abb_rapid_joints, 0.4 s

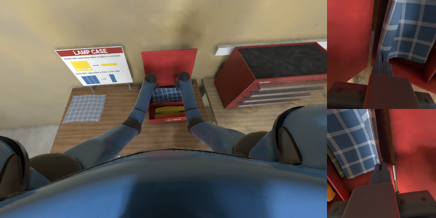R joints -4 22 82 -1 -82 -86, 654 -185 105, 38 0 -92, 92 -1 38, 2. L joints -21 29 71 -8 -79 -70, 658 23 104, 38 -1 -93, -93 2 -38, 2. Torso joints 748. Base. Head -6 63. Camera 94 -6 834, 45 -5 -89, -10 -99 0
T_ROB_R: MoveAbsJ [-3.6,22.4,81.5,-1.5,-81.6,-85.7], vmax, fine, tool0;
T_ROB_R: g_MoveTo 2.2;
T_ROB_L: MoveAbsJ [-21.2,29.3,70.5,-7.5,-78.9,-69.8], vmax, fine, tool0;
T_ROB_L: g_MoveTo 1.6;
Set_torso [747.8];
Set_base [0.0,0.0,0.0];
Set_head [-5.8,62.9];

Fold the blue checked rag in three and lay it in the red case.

T_ROB_R: MoveAbsJ [-3.6,22.5,81.1,-1.5,-81.2,-85.7], vmax, fine, tool0;
T_ROB_R: g_MoveTo 1.2;
T_ROB_L: MoveAbsJ [-21.2,29.5,69.9,-7.6,-78.6,-69.7], vmax, fine, tool0;
T_ROB_L: g_MoveTo 1.3;
Set_base [0.1,0.0,0.0];
